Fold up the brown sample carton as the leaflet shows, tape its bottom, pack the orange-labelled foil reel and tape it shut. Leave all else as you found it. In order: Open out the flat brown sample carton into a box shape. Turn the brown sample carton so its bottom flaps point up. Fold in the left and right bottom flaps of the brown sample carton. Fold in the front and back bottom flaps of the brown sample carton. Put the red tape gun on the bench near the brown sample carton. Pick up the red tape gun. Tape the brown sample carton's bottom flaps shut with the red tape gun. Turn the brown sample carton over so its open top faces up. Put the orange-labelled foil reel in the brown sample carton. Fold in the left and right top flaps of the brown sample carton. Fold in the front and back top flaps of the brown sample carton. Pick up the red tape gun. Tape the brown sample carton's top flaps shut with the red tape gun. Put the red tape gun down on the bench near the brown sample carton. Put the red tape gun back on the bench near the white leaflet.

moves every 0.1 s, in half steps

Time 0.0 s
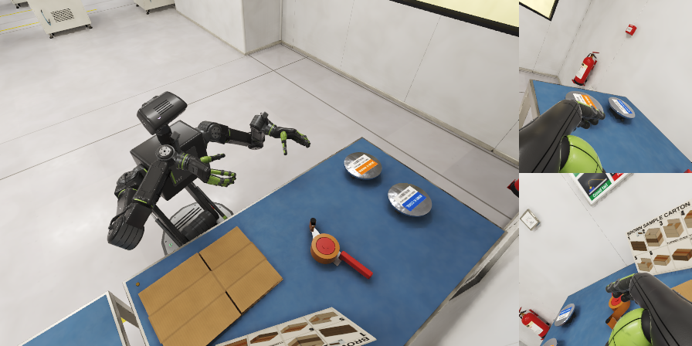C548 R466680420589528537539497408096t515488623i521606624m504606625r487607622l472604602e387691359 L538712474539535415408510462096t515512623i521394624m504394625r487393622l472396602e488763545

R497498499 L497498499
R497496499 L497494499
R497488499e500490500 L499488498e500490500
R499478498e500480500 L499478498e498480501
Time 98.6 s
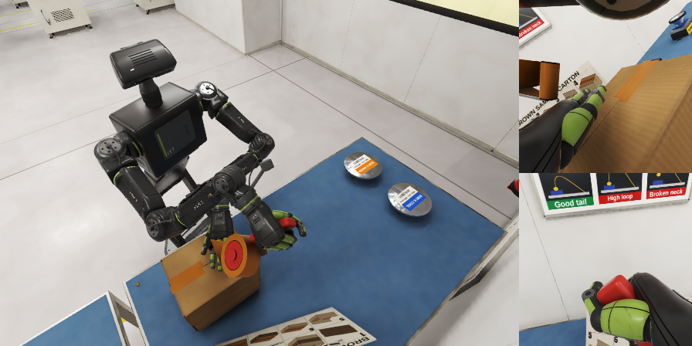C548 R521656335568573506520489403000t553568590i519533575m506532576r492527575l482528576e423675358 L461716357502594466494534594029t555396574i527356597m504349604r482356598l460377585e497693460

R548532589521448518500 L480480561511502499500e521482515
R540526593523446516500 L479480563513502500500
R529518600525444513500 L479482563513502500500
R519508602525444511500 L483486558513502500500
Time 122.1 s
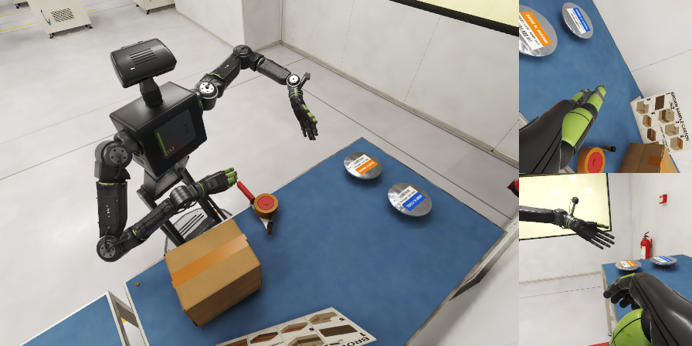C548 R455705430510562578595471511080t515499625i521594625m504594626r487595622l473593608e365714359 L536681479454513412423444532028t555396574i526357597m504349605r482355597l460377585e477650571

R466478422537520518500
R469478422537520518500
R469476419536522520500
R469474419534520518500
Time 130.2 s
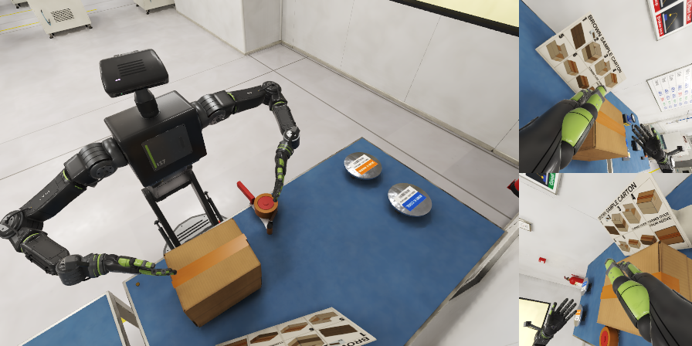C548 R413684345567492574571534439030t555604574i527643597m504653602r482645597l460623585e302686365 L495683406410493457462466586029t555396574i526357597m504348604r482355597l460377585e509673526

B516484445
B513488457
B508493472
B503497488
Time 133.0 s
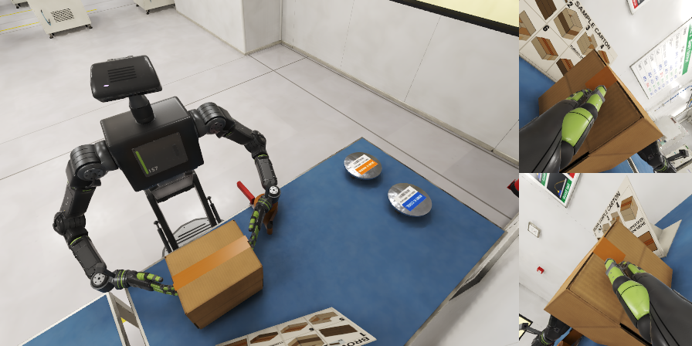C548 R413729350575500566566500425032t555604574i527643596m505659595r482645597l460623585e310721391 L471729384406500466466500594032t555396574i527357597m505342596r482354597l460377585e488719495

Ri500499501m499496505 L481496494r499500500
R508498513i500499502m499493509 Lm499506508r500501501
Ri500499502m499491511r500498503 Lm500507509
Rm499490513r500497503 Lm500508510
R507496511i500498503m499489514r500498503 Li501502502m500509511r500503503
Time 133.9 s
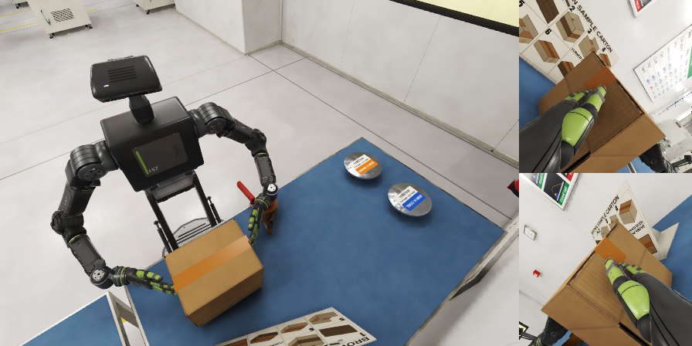C548 R413725350577500564564504423032t555604574i526644597m503658596r482644599l460623585e307719390 L471725383407500463463496593032t555396574i527357597m504342596r482355597l460377585e490717497

R509426511535488516500i500498502m501486515 L486426498531512521500m500513515r500503504
R512422508542490520500i501499501m501485515e460422417 L485422495539514528500m500513515
R513426506545488523500i501500500m501485515r501500499e467412409 L488424492541514530500m500514515r500502502
R515430505548488522500r501500498e484416415 L489430490542514531500m500514515
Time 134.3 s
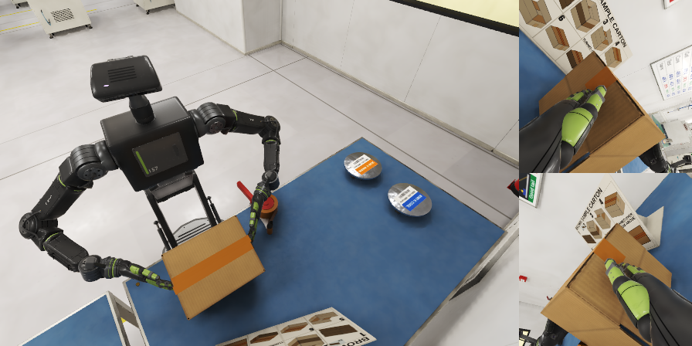C548 R414710348578495562560535428031t555604574i526643598m503656598r482643600l460623585e296702375 L472709382408495461465466587031t555396574i527357597m504343597r482355598l460377585e508698498

R516440501548488520500i501500499m502486514r501500498e500432429 L490440486542514531500
R518448497548488520500m502486515r501501497 L490448484542514533500m501515516
R518458496546490519500i501501499r501502496 L491460482542512533500m501516516
R521466494547490518500i500501499r501503494 L494468481539512534500m500516517
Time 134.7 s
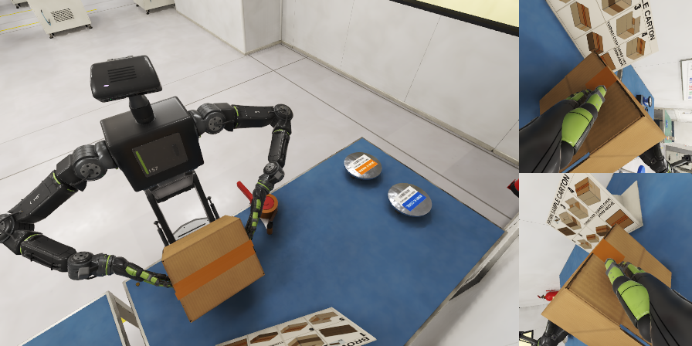C548 R416699345580490560550567445031t555604574i527643597m504656598r482644599l460623585e295685362 L474699379410490458475433570031t555396574i527357597m504343597r482356598l460377585e520680492

R524476491549492516500m501484516r501504493 L495478477539512534500i501500500m500517517
R525486489549492516500m501483517r501504492 L496488473539510534500i500500499m500517517
R525498487549492516500m501482518r500504492 L497498470539508534500m500518518r501500501
R528506486549494516500m500481518r499504493 L498508468539508536500m501518518
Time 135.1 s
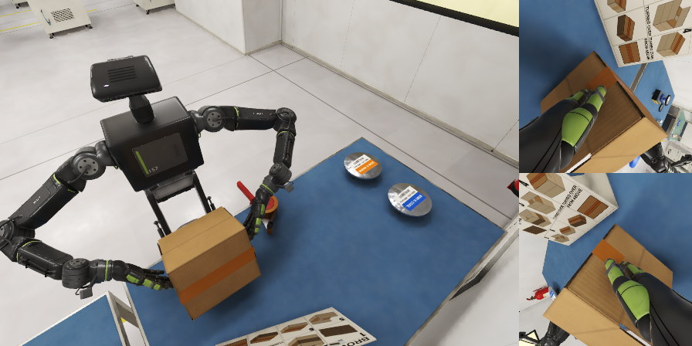C548 R419698339582486555535589470032t555604574i527643597m505657598r483647593l460623585e302685355 L477698373412486454491411545030t555396574i527357597m504344599r482357599l460377585e522681483

R528516486551494517500m500481519r499499502 L500518468539508536500i500499500m501519518r501499499
R528524486552494515500m499480519r499498504 L500522468539506536500r500498498
R528520486550496514500m499480519r500497505 L498520468538504538500m502519518r499498497
R530510485550498514500m499479519r500497504 L498512468536504537500m502519518r499499499
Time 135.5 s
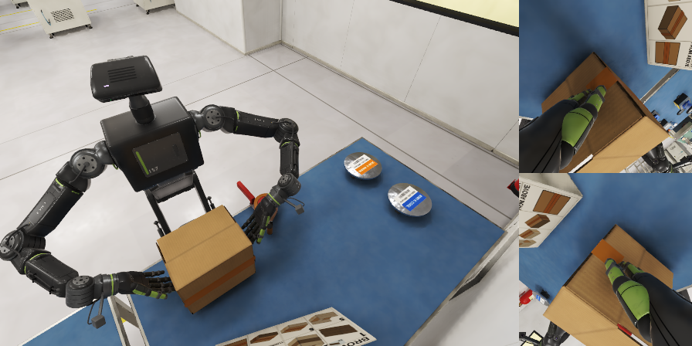C548 R423704333585486551516599501031t555604574i527643597m505656599r482647594l460623585e311689348 L481704367415485449509401513030t555396574i527356597m504345600r483355598l460377585e523686472

R530498485553500513500m499479520 L499498466536502537500m502520518
R530490485553500513500m499478520 L499488466536500537500
R530488487551500512500 L498486468536500537500
R530492487551502512500m498477520 L498492468536498539500
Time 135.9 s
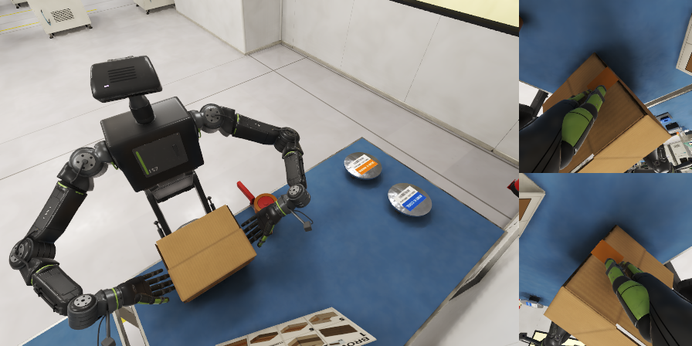C548 R427704327588487546497594533031t555604574i527643597m505655600r482645597l460623585e323690342 L485704361418487445527406481030t555396574i527356597m505346601r482355598l460377585e523688459

R527500488553504513500 L498500468536496539500
R528508490553506513500m498477520 L495510469538496538500m500520518
R528518490550506514500 L495518471536494537500
R526530492550508514500 L494530473536492537500m499520518
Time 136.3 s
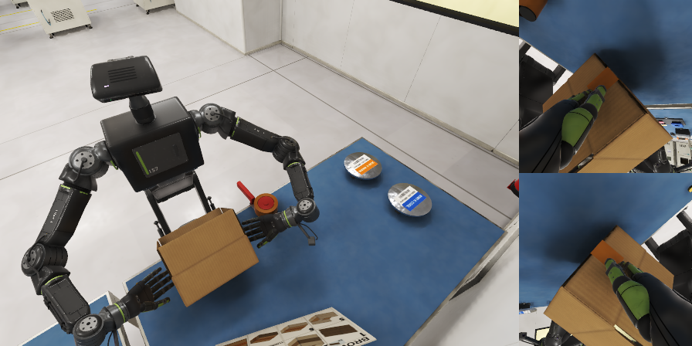C548 R429708322590490542479576561030t555604574i527643597m505653602r482645597l460623585e334690338 L488708356420490441544424452030t555396574i527356597m506346601r482355598l460377585e521689447

R525548494550510514500m498478519 L492548474536492537500m499521518
R525560494548510514500 L492558474535490535500
R528560490537512508500 L495560469527488528500m499521518
R532552485525512502500 L499552464514488521500m499521518
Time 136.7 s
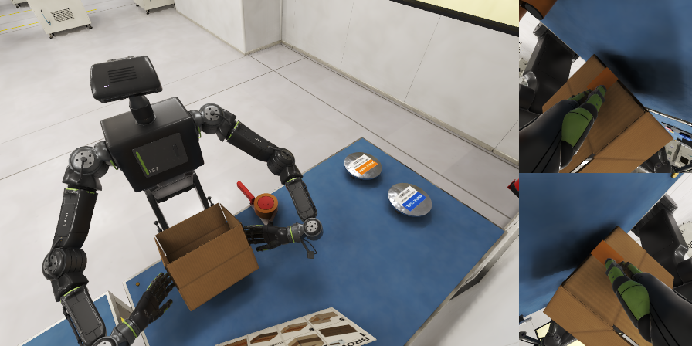C548 R431721318591494540469551580030t555604574i527643597m504653602r482645597l460623585e348694337 L490721353421494439555450434030t555396574i527356597m505346601r482355598l460377585e515693434

R533542482 L499542460502488513500
R534534480504514493500 L499534460494486506500
R533528483499514491500m500480517 L497526463491486503500
R532524485497514489500 L496522467489486503500
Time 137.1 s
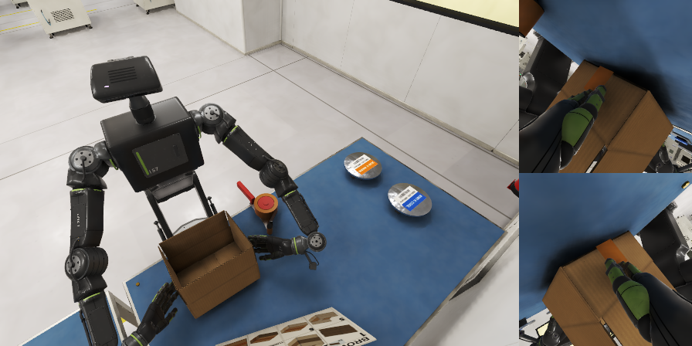C548 R434730313591493540468548581029t555604574i527643597m502652603r482645597l460623585e366692337 L493730348421493440556452432030t555396574i527356597m503346601r482355598l460377585e507694420

R515512488496514488500m502480517 L502510480487486502500
R495496490494514487500m503481516 L513496500487486502500m502521518
R478486489492514487500 L519484513485484499500
R470478490491512489500m502484512 L522476522485486499500m501518513
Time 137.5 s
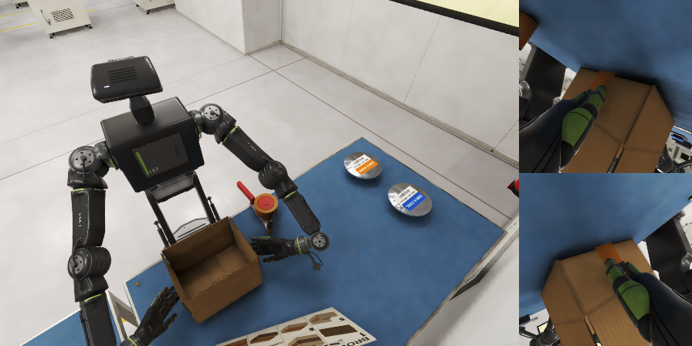C548 R432730310591490539472555579024t555604574i527643597m504641614r482645597l460623585e364692336 L496730348422491439556445437024t555396574i527356597m505359613r482355598l460377585e508694422

R465454493484508486500m501490507e404502496 L522454528479492493500e547494574
R465428499474506483500m500502499e392488496 L519430532473496487500m500501501e554480585
R464410507468502481500m500515488e395478499 L514410534468498481500m500485490
R465400512463500479500m499517487 L509400537463500477500m500482487
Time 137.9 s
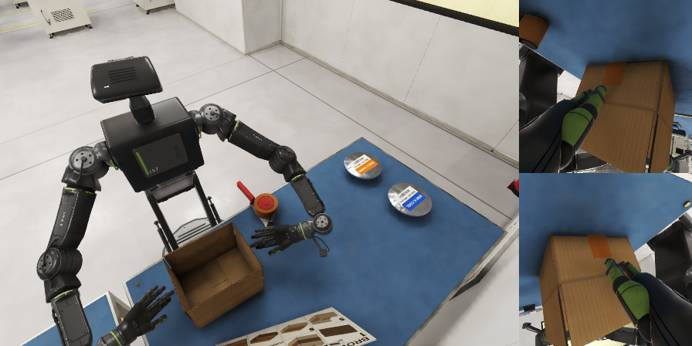C548 R425716310591487539482571568022t555604574i527643597m505638617r482645597l460623585e342690336 L500717354422487439551429451021t555396574i527356597m505365618r482355598l460377585e519690439

R466396514459498478500m499512489 L503396537460500474500m500485488
R470396520457498477500m500509491 L496396537460502474500m500493493
R475400525455498477500m500505494 L493400535459502472500m500495494
R477406530456498479500 L486406535459502472500m500496495
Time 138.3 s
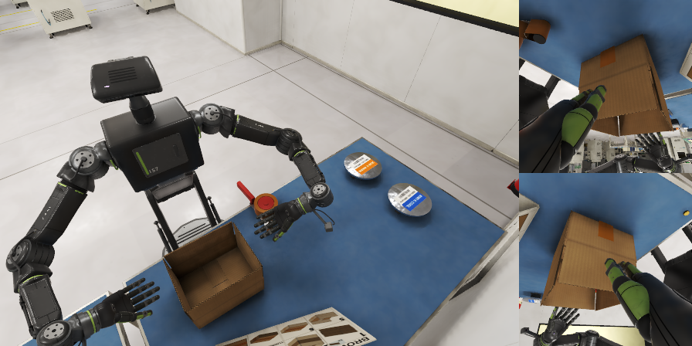C548 R419694314588485544495591541029t555604574i527643597m504652603r482645597l460623585e324683338 L500694362419485444533409475028t555396574i527356597m505350606r482355598l460377585e525682456

R479412533456498479500 L481412534459502472500
R480418535455498477500 L479420533459502472500e508466553
R482428534458498480500 L479428533462500475500e505466548
R486442531465498484500 L482442528469500479500e501476540
